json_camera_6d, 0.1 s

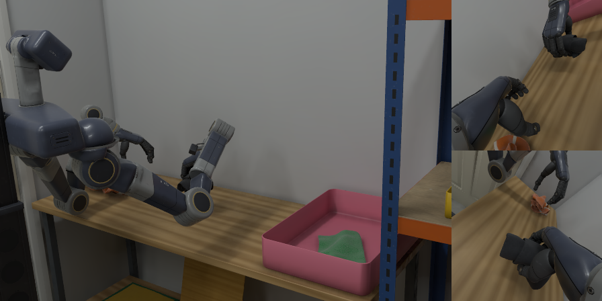R -106 120 1827, 2 95 31, -76 -19 62, 31, tips 15 24 124, 21 70 125, 4 71 125, -13 66 122, -28 68 109. L -311 44 1938, 18 93 31, -93 27 -25, 70, tips 15 -4 124, 21 -89 125, 4 -89 125, -13 -90 122, -28 -91 108. Base. Camera 1522, -5 -96 -28
{"right": {"position": [-0.106, 0.120, 1.827], "rotation": [-0.646, 0.247, -0.722, -0.763, -0.188, 0.619], "gripper": 0.031, "thumb": [0.015, 0.024, 0.124], "index": [0.021, 0.070, 0.125], "middle": [0.004, 0.071, 0.125], "ring": [-0.013, 0.066, 0.122], "little": [-0.028, 0.068, 0.109]}, "left": {"position": [-0.311, 0.044, 1.938], "rotation": [0.319, 0.244, -0.916, -0.930, 0.265, -0.254], "gripper": 0.070, "thumb": [0.015, -0.004, 0.124], "index": [0.021, -0.089, 0.125], "middle": [0.004, -0.089, 0.125], "ring": [-0.013, -0.090, 0.122], "little": [-0.028, -0.091, 0.108]}, "base": [0.000, 0.000, 0.000]}

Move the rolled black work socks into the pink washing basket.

{"right": {"position": [-0.106, 0.117, 1.826], "rotation": [-0.646, 0.244, -0.723, -0.763, -0.188, 0.618], "gripper": 0.031, "thumb": [0.015, 0.025, 0.124], "index": [0.021, 0.070, 0.125], "middle": [0.004, 0.072, 0.125], "ring": [-0.013, 0.066, 0.122], "little": [-0.028, 0.067, 0.109]}, "left": {"position": [-0.311, 0.044, 1.938], "rotation": [0.319, 0.245, -0.915, -0.930, 0.265, -0.254], "gripper": 0.070, "thumb": [0.015, -0.004, 0.124], "index": [0.021, -0.090, 0.125], "middle": [0.004, -0.090, 0.125], "ring": [-0.012, -0.090, 0.122], "little": [-0.028, -0.091, 0.108]}, "base": [0.000, 0.000, 0.000]}
